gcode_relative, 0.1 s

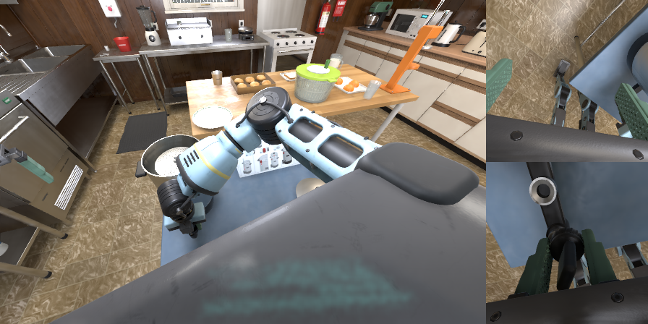R 355 23 147, 1 -1 -100, -19 -98 0, 32. L 485 332 411, -1 0 -100, 31 -95 0, 110. Base. Head -27 47. Camera 88 -35 718, 60 -30 -74, -45 -89 0

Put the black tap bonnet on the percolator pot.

T1 G91 G1 X0.2 Y2.3 Z-1.2 A0.0 B0.0 C0.0 S26.1
